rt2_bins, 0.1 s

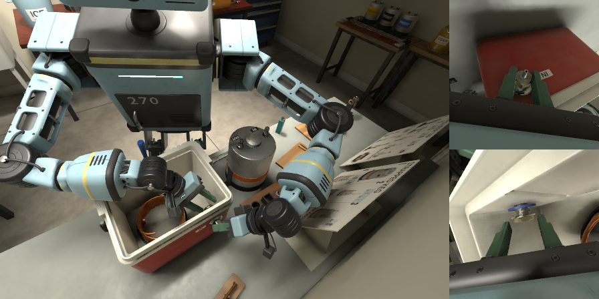R 387 147 902, 6 65 -75, 37 -72 -59, 45. L 457 188 898, -20 -66 -72, 43 -72 54, 25. Base. Camera 703 146 1542, -64 9 -76, 7 100 6

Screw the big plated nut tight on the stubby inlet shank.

0 128 128 129 117 122 128 151 128 128 128 155 144 128 254 128 128 128
